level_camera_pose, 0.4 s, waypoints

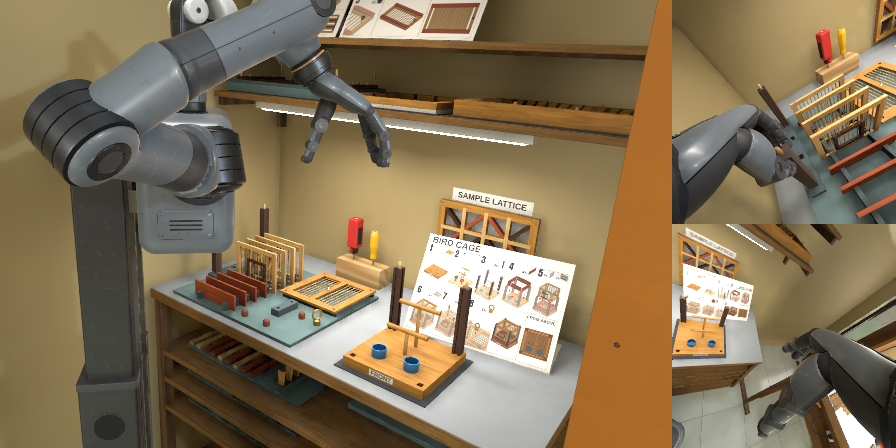R 21 147 876, 0 100 0, 98 0 21, 96, tips 17 -13 122, 29 106 123, 6 107 125, -18 107 121. L -370 534 1741, 14 98 -11, -61 0 -79, 18, tips 16 -28 124, 25 -62 125, 6 -63 124, -13 -41 59. Camera 1588, 2 29 96, 100 -6 0
R505537469500600500598500521096t500500500i500500500m500500500r500500500 L407634685514598489439500421018t500500500i500500500m500500500r500500500

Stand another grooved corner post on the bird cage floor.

L411620682512598487434498425003t506467486i498518493m500516493r500499499
